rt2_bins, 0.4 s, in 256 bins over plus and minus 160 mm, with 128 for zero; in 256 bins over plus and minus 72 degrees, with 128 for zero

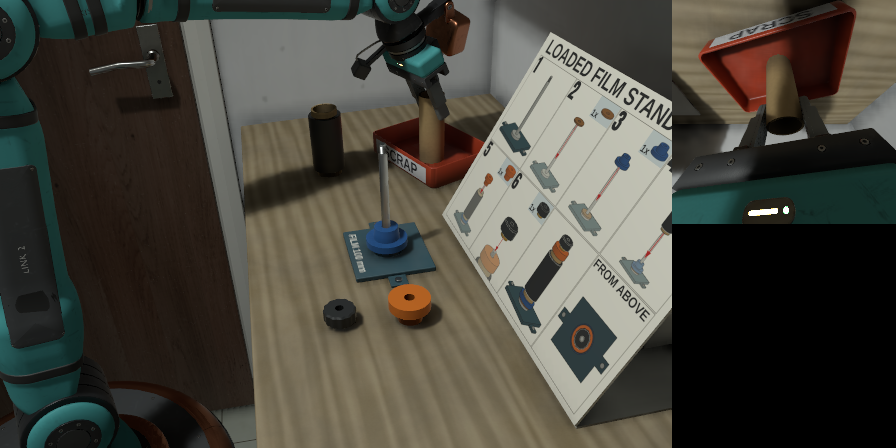R 737 199 961, 37 11 -92, -28 96 0, 43. Camera 384 -800 1391, 14 84 -53, 97 -21 -8

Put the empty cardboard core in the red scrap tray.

0 128 128 128 128 128 128 103
